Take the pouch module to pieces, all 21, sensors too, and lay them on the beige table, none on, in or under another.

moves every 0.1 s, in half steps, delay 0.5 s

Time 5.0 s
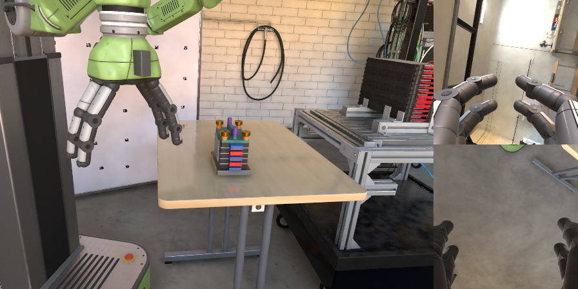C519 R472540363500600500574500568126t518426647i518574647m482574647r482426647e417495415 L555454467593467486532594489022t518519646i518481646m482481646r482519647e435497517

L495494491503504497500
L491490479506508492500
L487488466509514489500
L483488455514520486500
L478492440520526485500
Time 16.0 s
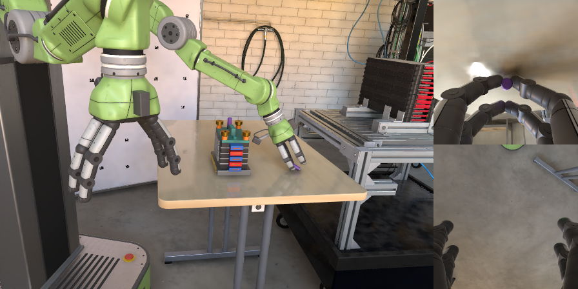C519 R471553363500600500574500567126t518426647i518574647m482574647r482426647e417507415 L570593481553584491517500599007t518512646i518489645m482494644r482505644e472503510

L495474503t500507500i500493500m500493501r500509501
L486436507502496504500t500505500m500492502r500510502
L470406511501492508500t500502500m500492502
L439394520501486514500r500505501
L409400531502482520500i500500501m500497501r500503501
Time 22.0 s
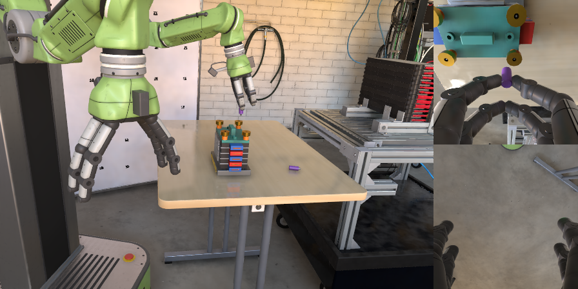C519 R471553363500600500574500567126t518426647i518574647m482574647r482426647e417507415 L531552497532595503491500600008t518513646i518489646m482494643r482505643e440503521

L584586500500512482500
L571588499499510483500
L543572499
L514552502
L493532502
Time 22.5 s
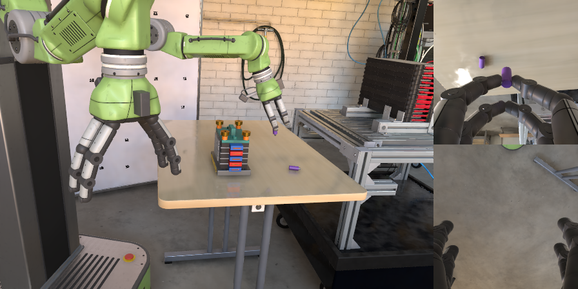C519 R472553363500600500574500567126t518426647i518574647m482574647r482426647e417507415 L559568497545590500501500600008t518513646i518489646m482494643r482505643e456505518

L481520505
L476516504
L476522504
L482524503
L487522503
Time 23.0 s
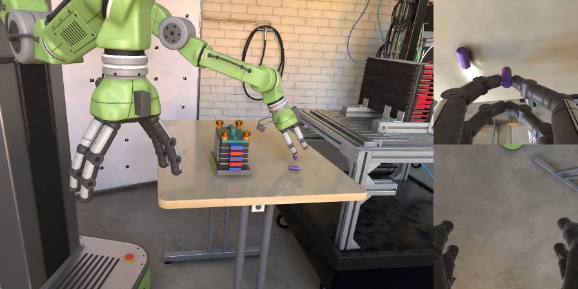C519 R472553363500600500574500567126t518426647i518574647m482574647r482426647e417507415 L574587496553585496507500600008t518513646i518489646m482494643r482505643e472503516

L490518502500500500500
hold
hold
hold
L499498502
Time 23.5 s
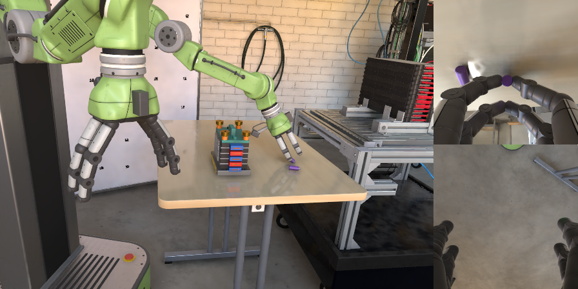C519 R471553363500600500574500567126t518426647i518574647m482574647r482426647e417507415 L570591497554584496507500600008t518513646i518489645m482494643r482505643e469506516

hold
hold
hold
L499498502i500519492
hold
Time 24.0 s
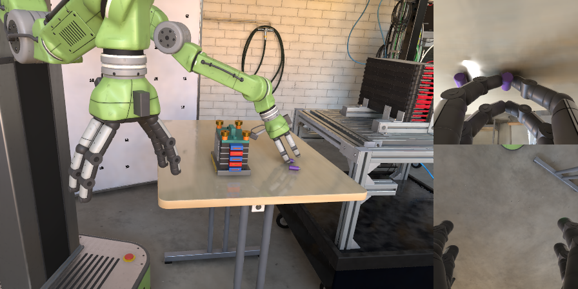C519 R471553363500600500574500567126t518426647i518574647m482574647r482426647e417507415 L569593497554584496507500600008t518513646i518489645m482494643r482505643e468506516

hold
hold
L499498502
hold
hold
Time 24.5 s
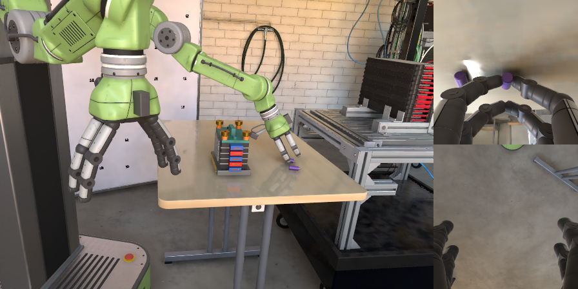C519 R471553363500600500574500567126t518426647i518574647m482574647r482426647e417507415 L569592497554584496507500600008t518513646i518489645m482494643r482505643e468507516

hold
hold
L497504500t500492496i500512495m500508496r500492496
L497508500t500499500i500501500m500501500r500499500
L497506500t500501500i500499500m500499500r500501500
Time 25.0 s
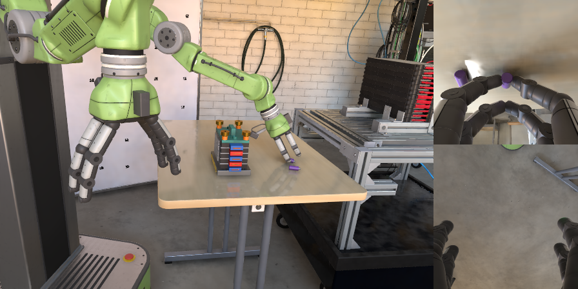C519 R471553363500600500574500567126t518426647i518574647m482574647r482426647e417507415 L569592497554584496507500600008t518513646i518489646m482494643r482505643e468506516

Lt500501500i500498500m500499500r500501500
Lt500502500i500498500m500498500r500502500
Lt500503500i500497500m500498500r500502500
L499492502t500509500i500490501m500489501r500511501
L494478500500504500500t501514501i500485501m500485502r500515502
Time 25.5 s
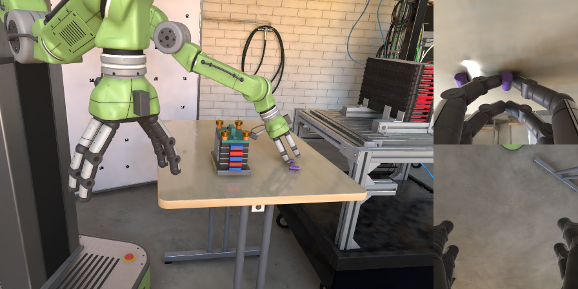C519 R471553363500600500574500567126t518426647i518574647m482574647r482426647e417507415 L569593497554584496507500600010t518514646i518488646m482493644r482506644e468506516

L490448494500524503500t501510501m500486502r500514502
L476426485500550506500t500503500i500494500r500509501
L464418475502578507500t500499500i500499500m500495501r500505501
L450426466504598511500i500501500
L447434461507608511500
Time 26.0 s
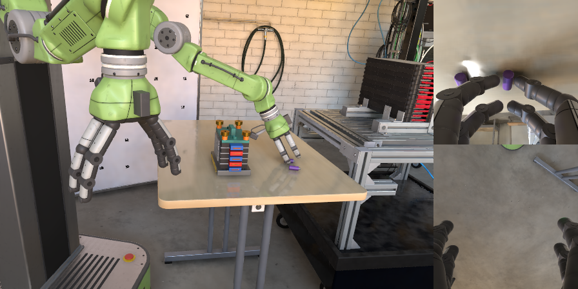C519 R472553363500600500574500567126t518426647i518574647m482574647r482426647e417507415 L569592497554584496507500600022t518520646i518482646m482487644r482512645e468507516

L448440459508610509500r500501500
L447446463509610508500
L446444465510610506500
L439446464512610505500
L434450463513610503500
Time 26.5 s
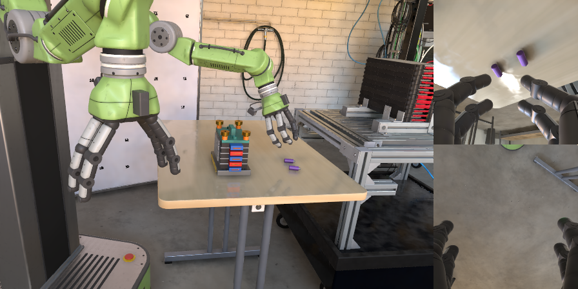C519 R471553363500600500574500567126t518426647i518574647m482574647r482426647e417507415 L560575490538588471561499579036t518526647i518474646m482475646r482525647e461506521

L423460461513610500500
L415474458513606497500
L415492458508592496500
L423504461507574498500
L451506477504544498500
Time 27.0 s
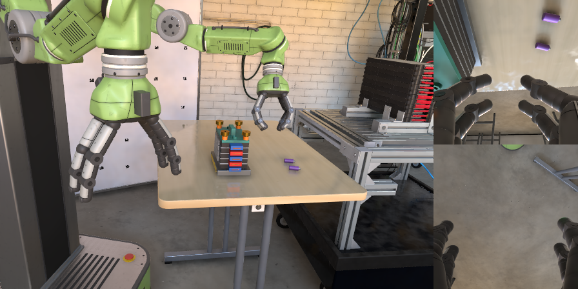C519 R472553363500600500574500567126t518426647i518574647m482574647r482426647e417507415 L545562480500593462600499496035t518526647i518474646m482475646r482525646e469498519

hold
hold
hold
hold
L497512500500482500500
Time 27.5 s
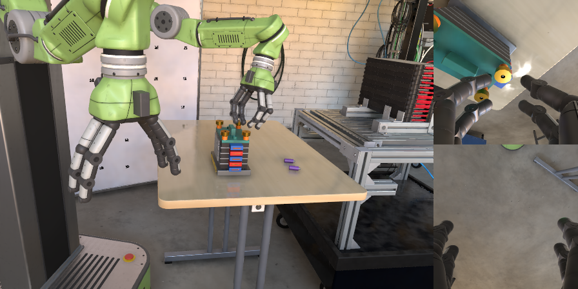C519 R471553362500600500574500567126t518426647i518574647m482574647r482426647e417507415 L525559470479596481568500426035t518526647i518474646m482475646r482525646e467495511

L497526500500466500500
L497530500499468502500
L500522500500482500500
L499512502500492500500
hold
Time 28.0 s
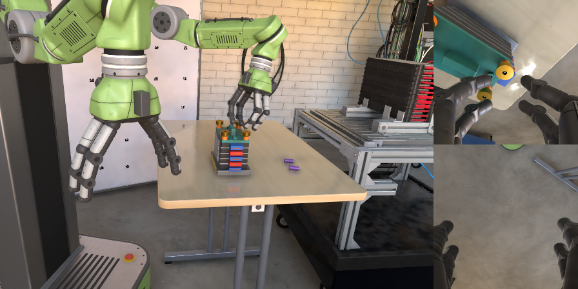C519 R472553363500600500574500567126t518426647i518574647m482574647r482426647e417507415 L525559470479596481566500425035t518526647i518474646m482475646r482525646e466496510

hold
hold
Lt500494500i500505500m500505500r500495500
Lt500489500i500511500m500510500r500490500
Lt500497499i500505499m500505499r500495499
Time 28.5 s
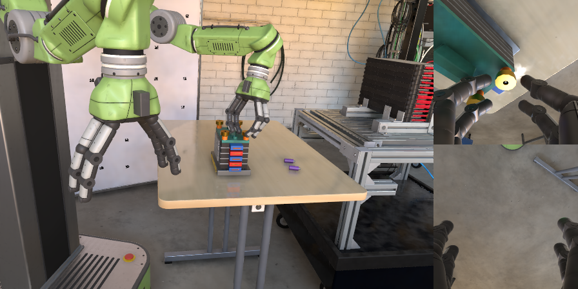C519 R472553363500600500574500567126t518426647i518574647m482574647r482426647e417507415 L525565469482596478579501439035t518526647i518474646m482475646r482525646e464499511

Lt500499500i500501500m500501500r500499500
Lm500504500r500496500
L499498502498492499500t500494499i500507499m500506499r500494499
L503498500500450500500t500490497i500514496m500513496r500487496
L507500498500404500500t500486495i500520493m500516493r500484493
L510500498500380500500
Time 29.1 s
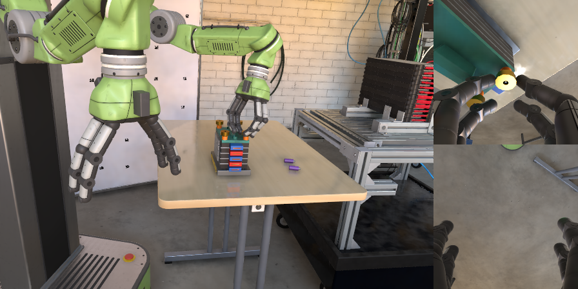C519 R472553363500600500574500567126t518426647i518574647m482574647r482426647e417507415 L525565469482596478579500439024t518520647i518480647m482481646r482519646e464499511

L510498501500374500500t500486495i500519493m500509497r500491497
L510498503500374500500i500518493
L510498506500374500500r500494498
L509498508500374500500
L507498511500374500500
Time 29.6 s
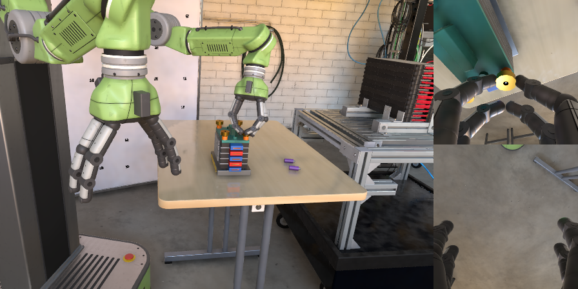C519 R472553363500600500574500567126t518426647i518574647m482574647r482426647e417507415 L526565469494596472598500479019t518517646i518482646m482494642r482506642e460501513

L504498511500372500500t501487495i500517494m500506497
L501500514500372500500
L498500514500374500500t500488496i500516495m500504498r500495498
L495498512502374501500i500516494r500496498
L493498512502374501500
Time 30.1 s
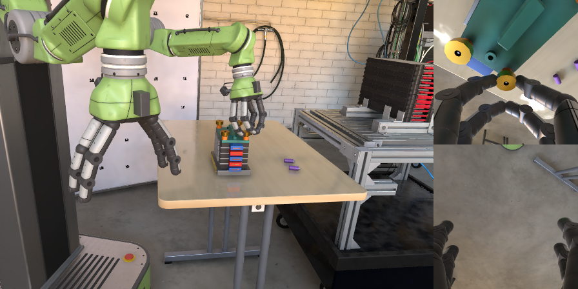C519 R472553363500600500574500567126t518426647i518574647m482574647r482426647e417507415 L530565470522596482562500578019t518517647i518483646m482494643r482506643e447504515

L491500511500374500500i500514494m500503498r500497498
L488500508500374500500t501489496i500513495m500502499r500498499
Re501498498 L486498507502372501500t501490496i499512496e559464461
L485498506502372501500i499512496
L485498503500372500500t501489496i499513495
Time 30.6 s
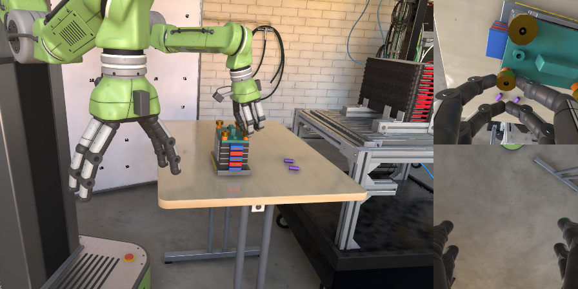C519 R471553363500600500574500567126t518426647i518574647m482574647r482426647e417507415 L531565474525596512456500590019t518518647i518483646m482494643r482506643e449500509

L486498498500374500500i499514495m500503499r500497499
L485498496499374502500t500488495m500504498r500496498
L488498493497372500500
L489498491497374500500i499515494
L492498491500374500500i499516494m500504498r500496498
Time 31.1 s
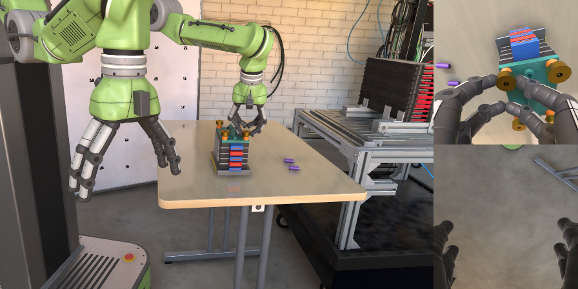C519 R472553363500600500574500567126t518426647i518574647m482574647r482426647e417507415 L527565476500596529400500500019t518518647i518482646m482493643r482507643e462490500

L495498491499382502500i499518494m500505498r500495498
L497498495499422502500t501488495i499518493m500506497r500494497
Li499518493
Li499518493
L499498502
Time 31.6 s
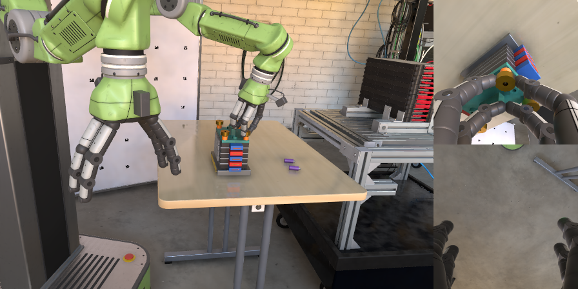C519 R472553363500600500574500567126t518426647i518574647m482574647r482426647e417507415 L524565474475596513456500410019t518517646i518482646m482494643r482506643e474481499

Lt500490496i499514495m500505498r500495498
Lt500497499i500505499m500502500r500498500e500506500
Lt500501500i500499500m500499500r500501500
Re501500498 Lt500501500i500499500m500499500r500501500e497514500
L499498502500508500500t500502500i500498500m500498500r500502500
L499500507500548500500t500502500i500498500m500497500r500502500
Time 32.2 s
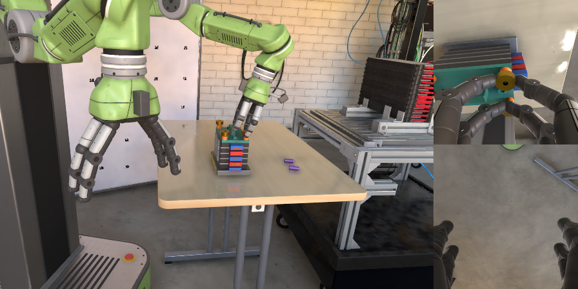C519 R471553363500600500574500567126t518426647i518574647m482574647r482426647e417507415 L523565472471596500500500400019t519517646i518482646m482494642r482506642e474482503

L501498511498594499500t500506500i500495500m500492501r500508501
L503498513498620499500i500495500m500488502r500512502
L503500513501628498500t500503500i500497500m500488503r500513503
L507500511501628498500t500501500m500491503
L508500509500626500500i500501500m500494502r500506502
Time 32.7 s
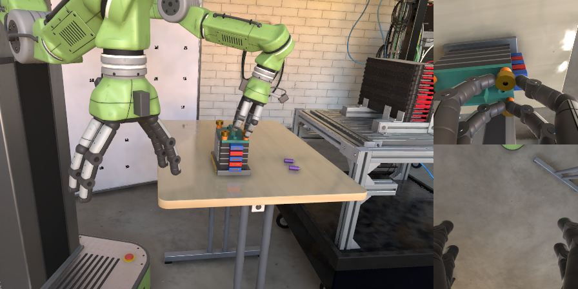C519 R471553363500600500574500567126t518426647i518574647m482574647r482426647e417507415 L523565473471596501498500400023t519519647i518480647m482492643r482508643e474484503

L510498506500626500500
L510498503500626500500
L510500501500626500500m500499500r500501500
L510500498500626500500
L509500495501626498500
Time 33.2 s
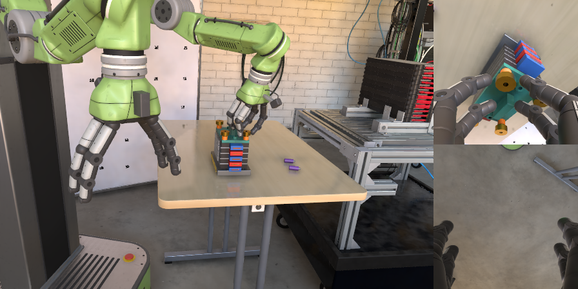C519 R472553362500600500574500567126t518426647i518574647m482574647r482426647e417507415 L525565475485596524416500446033t519524647i518475647m482479646r482521646e469490499

L508500494501628498500
L505500491500628500500
L502500491500626500500
L499500489498626499500
L496498489498628499500
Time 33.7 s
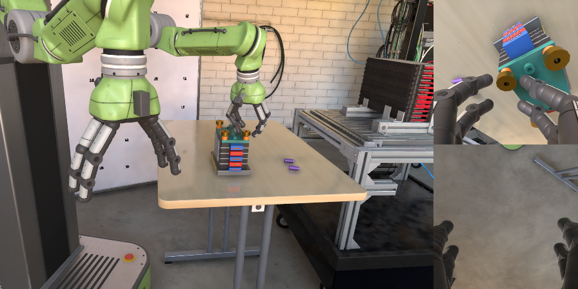C519 R472553363500600500574500567126t518426647i518574647m482574647r482426647e417507415 L529565476514596524414500552033t519524647i518476647m482476647r482524647e456503503

L493498489500628500500
L492498491500628500500
L490498494500626500500
L487500497500626500500
L486498498500628500500
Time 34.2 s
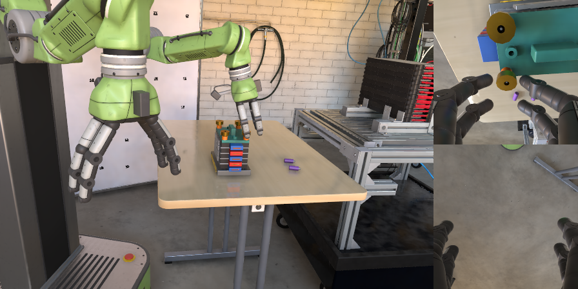C519 R471553363500600500574500567126t518426647i518574647m482574647r482426647e417507415 L531565472528596498509500600033t519524647i518476647m482476647r482524646e447512512

L487498500499628502500
L487498503499626502500
L488498505498616499500
L491498505498576499500
hold
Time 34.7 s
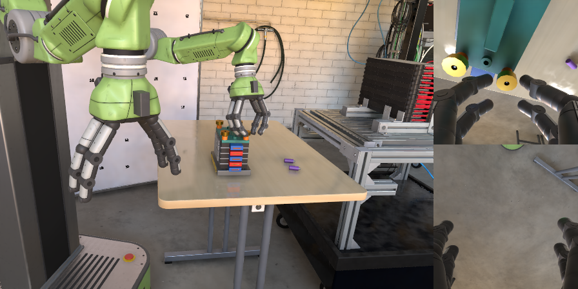C519 R472553363500600500574500567126t518426647i518574647m482574647r482426647e417507415 L528565469510596474594500535033t519524647i518476647m482476647r482524646e451512515

L497498503500506500500
L497498503500500500500
Lt500497500i500503500m500503500r500498500
Lt500495500i500506500m500505500r500495500
Lt500495500m500505500
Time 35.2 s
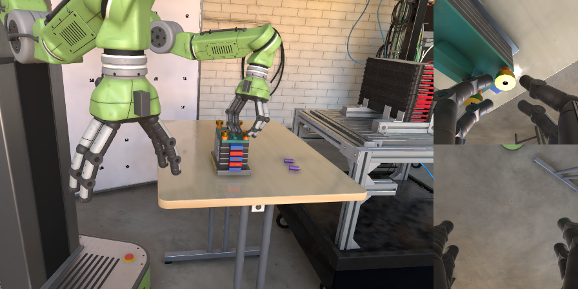C519 R472553363500600500574500567126t518426647i518574647m482574647r482426647e417507415 L525565469483596477580500441033t519524647i518476647m482476647r482524646e463506511

Lt500495500i500506500m500505500r500495500
Lt500495500i500505500m500505500r500495500
Li500501499r500495500
L499498502500492500500t500496498i500507497m500505498r500496498
L503498500500450500500t500492497i500513495m500509496r500491497
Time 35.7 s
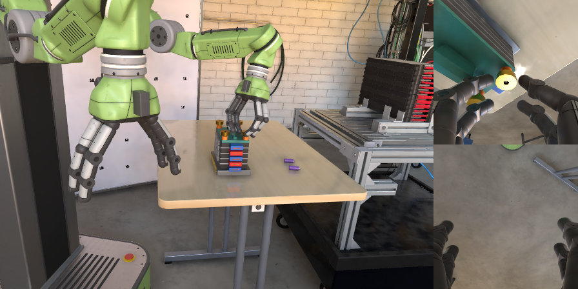C519 R471553363500600500574500567126t518426647i518574647m482574647r482426647e417507415 L525565469482596477579500439028t519522647i518478647m482478647r482523646e464506511

L508498499500404500500t500489495i500518493m500513494r500488494
L510498501500380500500r500490496
L512498502500376500500t500488495i500519493m500508497r500493497
L512498505500374500500t500488496m500505499
L509498508500374500500i500517494
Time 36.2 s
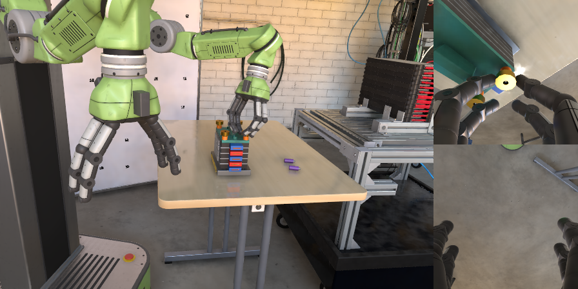C519 R472553363500600500574500567126t518426647i518574647m482574647r482426647e417507415 L525565469483596477580500440021t519518647i518481647m482485646r482516646e463506511

L508496509500374500500
L507498511500374500500
L504498514500372500500
L501498514502372501500t500489496i500516494m500502499r500497499
L497498513502372501500t500490496i500515494r500498499
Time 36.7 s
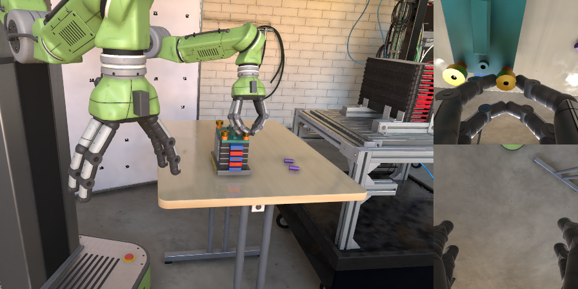C519 R471553363500600500574500567126t518426647i518574647m482574647r482426647e417507415 L529565469509596473594500533019t518517646i518483647m482494642r482507642e452511515

L494498513502374501500i500514495m500501500r500499500
L493498512500374500500t501491496e535470461
L490498512500374500500m500501500e543468461
L487498510500374500500i499513495m500501499
L486498507502372501500t500489496i499514495m500502499r500497499
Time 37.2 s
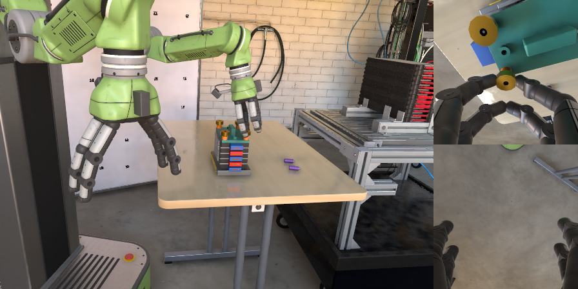C519 R472553363500600500574500567126t518426647i518574647m482574647r482426647e417507415 L531565472528596496511501599019t518517647i518482647m482495643r482507643e446510512

L485496503502372501500i499516494m500503498r500496498
L484496500499374502500t500488496i499517494m500504498r500495498
L486498498497374500500e556452487
Re501500498 L485496496499372502500e549474497
L488496493500372500500
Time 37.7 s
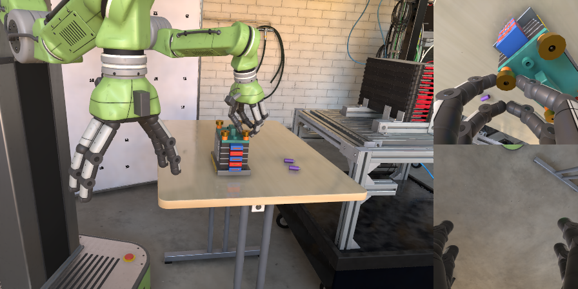C519 R472553363500600500574500567126t518426647i518574647m482574647r482426647e417507415 L529565476516596524416500554019t518518647i518483647m482494643r482508643e455502504

L489496491500372500500i499516494m500503499r500497499
L493496489497374500500t500490496i499515494m500502499r500498499
L496496489497382500500i499514495m500501500r500499500
L498496493499422502500t500491497
Lt501491497i499513496m500500499r500499500
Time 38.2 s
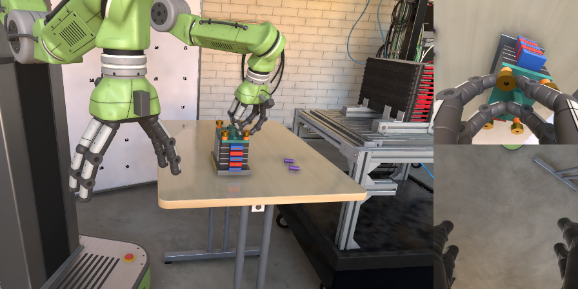C519 R471553363500600500574500567126t518426647i518574647m482574647r482426647e417507415 L525565476485596525415500447019t518517647i518483647m482494643r482507643e469490499

L499498502498494499500i499513496m500500499r500500499
Lt501492497i499512496m500499500r500501500
L499498502i499512496
Lt500494498i499509497
Lt500498499i500503499r500499500e503506500
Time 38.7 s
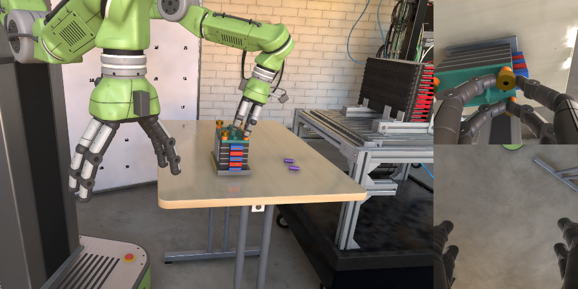C519 R471553363500600500574500567126t518426647i518574647m482574647r482426647e417507415 L523565473471596501498501400019t518517647i518482647m482494643r482508643e474483503

Lt500501500i500499500r500500499
Re501500498 Lt500501500i500499500m500499500r500501500e500514500
L499498502500508500500t500502500i500498500m500498500r500502500
L499500507500550500500t500503500i500498500m500497500r500503501
L501498511500596500500t500506500i500495500m500492501r500508502
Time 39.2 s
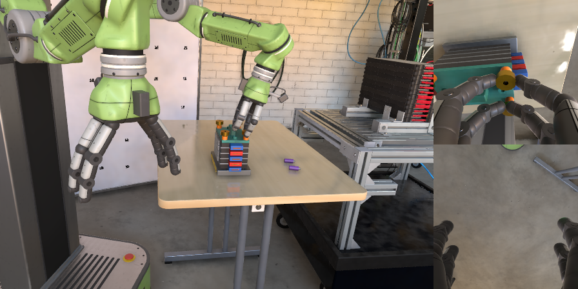C519 R471553363500600500574500567126t518426647i518574647m482574647r482426647e417507415 L523565473471596500500500400020t519517647i518482647m482493643r482508643e474483503

L501498514500620500500i500495499m500488502r500511502
L504498511500626500500i500497499m500488502r500511502
L507500511500626500500m500491502r500508501
L508500509500628500500r500505502
L509500508500626500500m500497501r500503501
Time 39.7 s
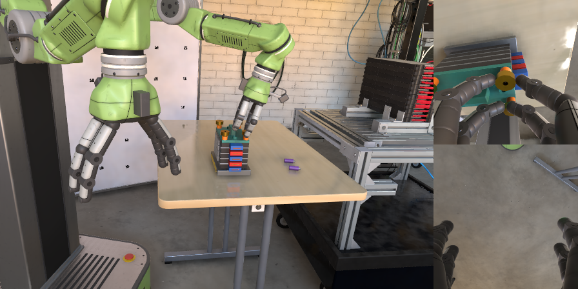C519 R472553363500600500574500567126t518426647i518574647m482574647r482426647e417507415 L524565473472596504487500401025t519520647i518479648m482491643r482510643e473485503

L510500503498626499500t500499500m500498501r500502501
L510500501498626499500
L510500498501628498500
L509498495501628498500
L506498492500626500500
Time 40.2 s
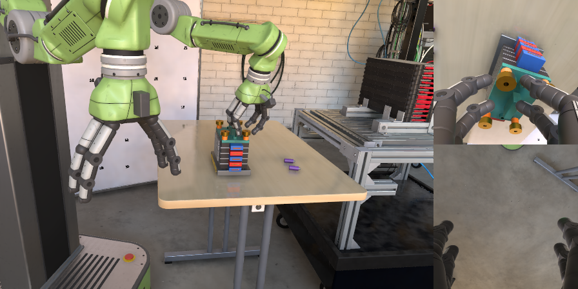C519 R471553362500600500574500567126t518426647i518574647m482574647r482426647e417507415 L526565476490596527406500466034t519525647i518475647m482478646r482522646e467493499

L505500491500626500500
L503500490500626500500
L499500489500626500500
L498498490498626499500
L495500491498626499500
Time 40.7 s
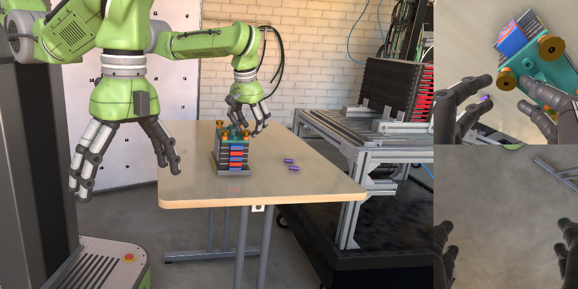C519 R471553363500600500574500567126t518426647i518574647m482574647r482426647e417507415 L530565475520596520429500570033t519524647i518475647m482476647r482524647e453507505

L491500492500628500500
L488498493500628500500
L488498495498628499500
L486498498498626499500
L486498501500626500500
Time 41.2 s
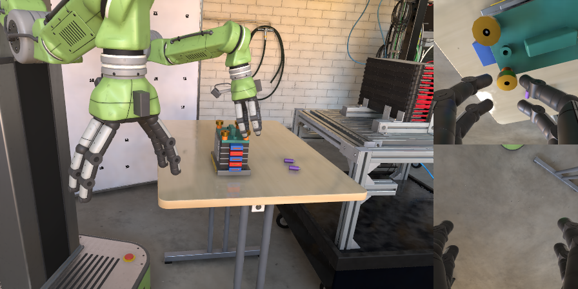C519 R471553363500600500574500567126t518426647i518574647m482574647r482426647e417507415 L531564471527596491531500595033t519524647i518475647m482476647r482524647e447514513

L486498504500628500500
L488498505500618500500
L491498505500576500500
L495498503500532500500
hold
